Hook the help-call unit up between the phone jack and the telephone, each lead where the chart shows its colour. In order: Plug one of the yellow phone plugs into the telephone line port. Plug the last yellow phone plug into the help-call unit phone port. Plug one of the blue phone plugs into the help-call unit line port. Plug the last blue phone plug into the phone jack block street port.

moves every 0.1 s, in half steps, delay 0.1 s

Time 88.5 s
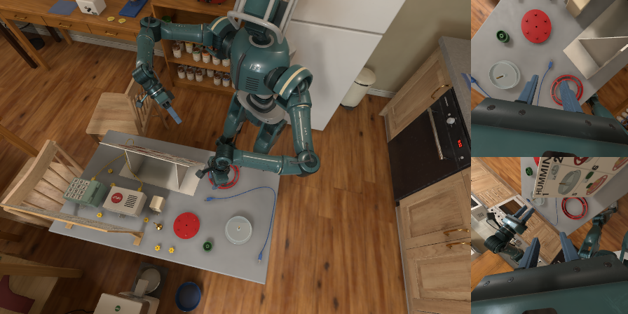C561 R449691395554569453469569566040e413658496 L483728342477597493469500595044e570685344

B499512478
B499509485
B499505491
hold
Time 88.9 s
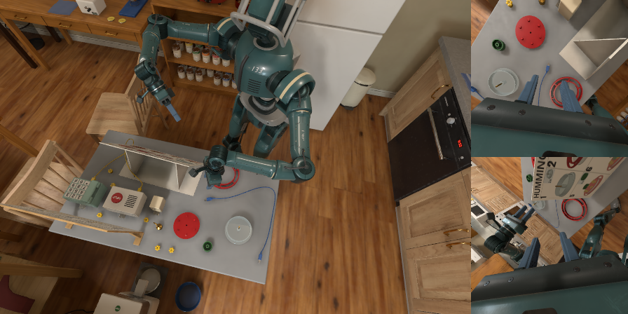C561 R448691398551569449474569568040e419658501 L478728343477597494475500597044e565685338

hold
hold
hold
L500518500
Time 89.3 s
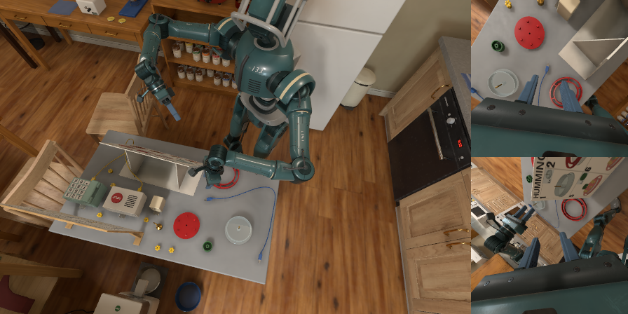C561 R448691399551569449474569568040e420658502 L478728343477597494476500597044e565685338

L498538500
L494560499
L492576499
L492588499
